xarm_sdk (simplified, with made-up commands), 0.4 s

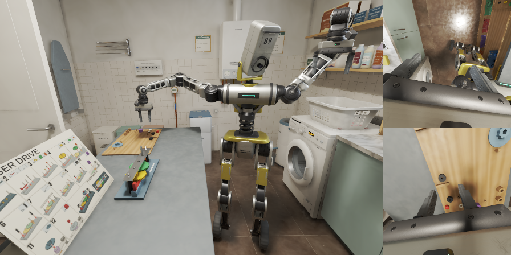R 135 -671 159, 0 0 -100, 27 -96 0, 49. L 229 332 466, 0 0 -100, 0 -100 0, 110. Base. Camera 1208 17 507, -90 -30 -32, -30 95 -3
right.set_servo_cartesian([135.5, -670.9, 158.8, 180.0, -0.3, 15.8])
right.set_gripper_position(376)
left.set_servo_cartesian([228.7, 332.4, 465.6, -180.0, -0.1, 0.1])
left.set_gripper_position(850)
base.move(0.0, 0.0, 0.0)

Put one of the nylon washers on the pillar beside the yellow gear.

right.set_servo_cartesian([47.0, -722.3, 157.8, 180.0, 0.0, 15.8])
left.set_servo_cartesian([228.7, 332.3, 465.6, -180.0, -0.1, 0.1])
base.move(-0.1, 0.0, 0.0)
